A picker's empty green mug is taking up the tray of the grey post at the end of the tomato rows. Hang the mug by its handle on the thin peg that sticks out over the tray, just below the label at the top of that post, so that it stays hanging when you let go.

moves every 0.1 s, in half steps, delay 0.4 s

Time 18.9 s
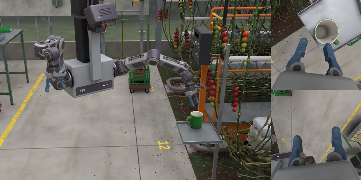C522 R400662640500600500418500443072e391617699 L600732742530592473433500426039e532656755

L504514494
L510528489
L515544484500498500500
L519550483
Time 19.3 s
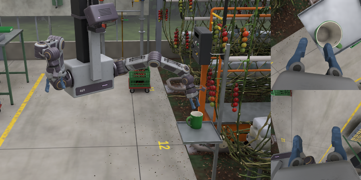C522 R400662640500600500418500443072e391617699 L601734741531591473434500425039e532656755

L519556483
L519556483500500500482
L518552485
L514542487
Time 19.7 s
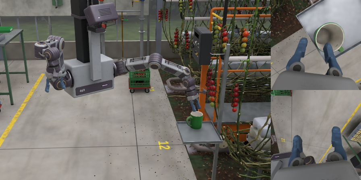C522 R400662640500600500418500443072e391617699 L603740739530591473434500425039e534661755

L510528493
hold
hold
L500502500499500498479
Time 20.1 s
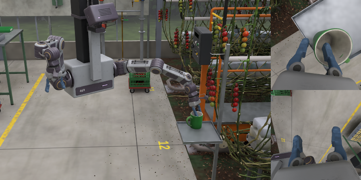C522 R400662640500600500418500443072e391617699 L606749737530592474434500425024e537670757

hold
L500500500
hold
hold
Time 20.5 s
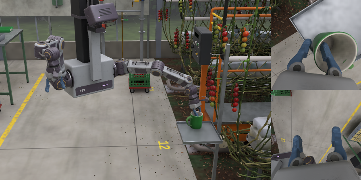C522 R400662640500600500418500443072e391617699 L606750736531591473434500425021e537672757

hold
hold
hold
hold
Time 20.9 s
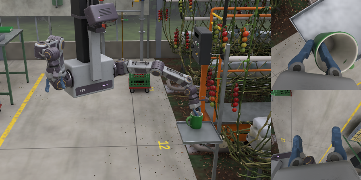C522 R400662640500600500418500443072e391617699 L607750736531591473434500425005e537672757

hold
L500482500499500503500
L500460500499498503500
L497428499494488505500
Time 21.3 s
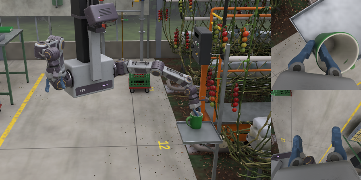C522 R400662640500600500418500443072e391617699 L607750736531591473434500425004e537672757

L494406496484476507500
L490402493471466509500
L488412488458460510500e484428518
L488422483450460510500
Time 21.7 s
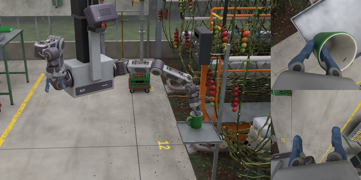C522 R400662640500600500417500443072e391617699 L606745736530591473435499424004e537668757

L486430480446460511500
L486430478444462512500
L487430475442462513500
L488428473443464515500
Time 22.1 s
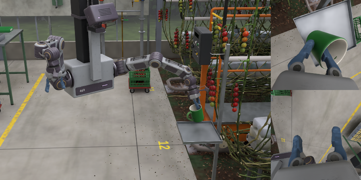C522 R400662640500600500418500443072e391617699 L605731735533587462453480414009e534656760

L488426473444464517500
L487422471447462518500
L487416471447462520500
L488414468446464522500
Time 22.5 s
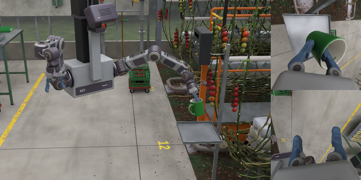C522 R400662640500600500418500443072e391617699 L602719731537574444474450417010e532647766

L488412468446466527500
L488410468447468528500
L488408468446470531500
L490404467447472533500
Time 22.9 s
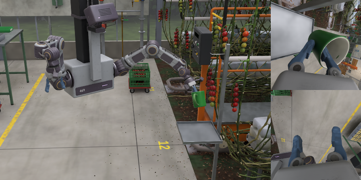C522 R400662640500600500417500443072e391617699 L600706726543560433498426433006e528640772

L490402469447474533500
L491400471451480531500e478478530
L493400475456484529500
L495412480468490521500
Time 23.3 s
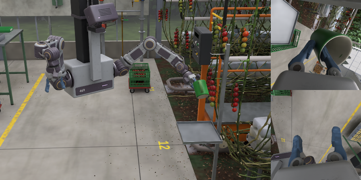C522 R400662640500600500417500443072e391617699 L598692721547547425522412459005e525635779

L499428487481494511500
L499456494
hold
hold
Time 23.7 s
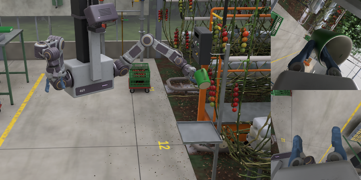C522 R400662640500600500418500443072e391617699 L597676716548536420541410485005e521631783

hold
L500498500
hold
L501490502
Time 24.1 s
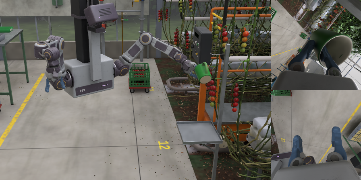C522 R400662640500600500418500443072e391617699 L597670716548534419543410488005e520630784

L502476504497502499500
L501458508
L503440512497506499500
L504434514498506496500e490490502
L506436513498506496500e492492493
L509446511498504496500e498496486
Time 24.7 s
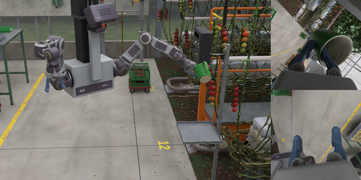C522 R400662640500600500418500443072e391617699 L597668716548533419543410488005e519629785

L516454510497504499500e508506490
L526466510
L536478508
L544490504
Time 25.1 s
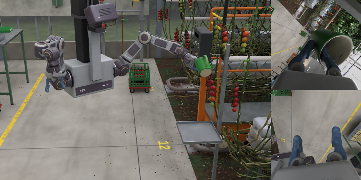C522 R400662640500600500417500443072e391617699 L597658718546532417541410488005e518628785

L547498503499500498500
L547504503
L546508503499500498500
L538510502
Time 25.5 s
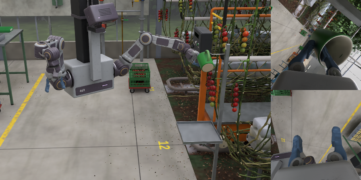C522 R400662640500600500418500443072e391617699 L602653720544532416541410487005e522632784

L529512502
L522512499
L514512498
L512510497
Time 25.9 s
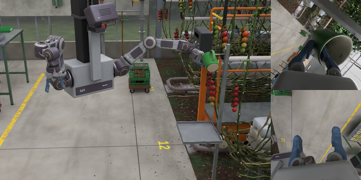C522 R400662640500600500418500443072e391617699 L609654720544532416541410487005e528639783

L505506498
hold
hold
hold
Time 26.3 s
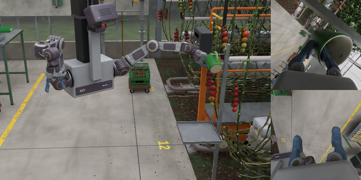C522 R400662640500600500418500443072e391617699 L613656720544532416541410487005e531643783

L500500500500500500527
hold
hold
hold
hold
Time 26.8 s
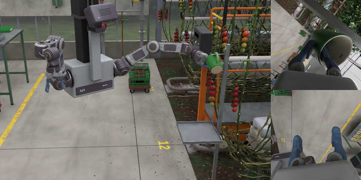C522 R400662640500600500418500443072e391617699 L613657719544532416541410487005e531643782

hold
hold
hold
L498498505
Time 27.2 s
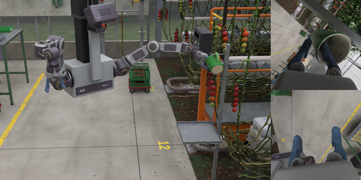C522 R400662640500600500418500443072e391617699 L613657719544532416541410488029e531643782

L494494516
L488488532
L482480548
L473476561
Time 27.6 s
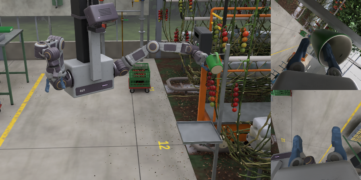C522 R400662640500600500417500443072e391617699 L613657719544532416541410488033e531643783

L461472568
L442472561e445444529
L426478549e433434506
L416484532e427432485
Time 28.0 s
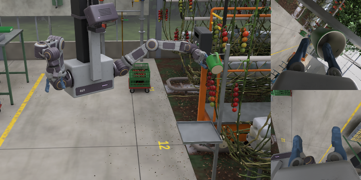C522 R400662640500600500418500443072e391617699 L611654726545531416541409488033e528639787

L417490520501500502500e429440475
L429492513e442454474
L444494508e454468477
L462496504e470480483
